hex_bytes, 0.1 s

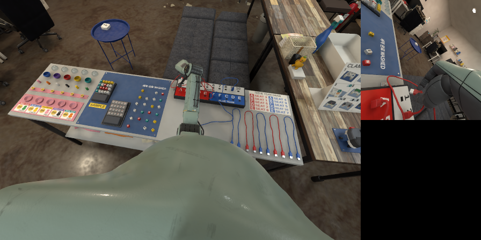R 20 734 731, 15 93 33, -57 -20 80, 0, tips 18 42 149, 22 70 151, 8 54 76, -13 51 67. Base. Camera 846, 0 88 47, 100 0 0

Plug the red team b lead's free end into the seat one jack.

7FD7FB7E876B7F2706FFF800800800800800800800800800800800800800800800
